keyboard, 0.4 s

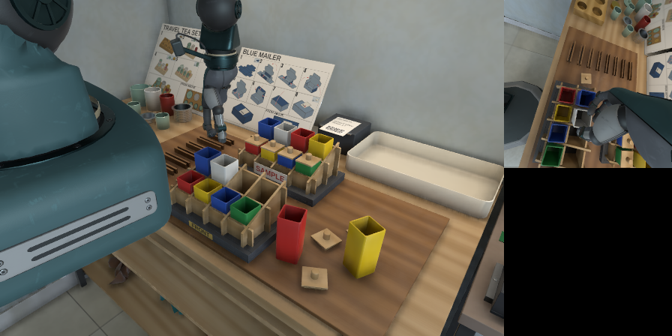R -62 311 643, 20 79 -57, -27 61 75, 16, tips 16 38 124, 24 68 102, 4 69 109. Base. Camera 498, 0 51 86, 100 0 0

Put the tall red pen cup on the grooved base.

> d29 r9 s35 e28
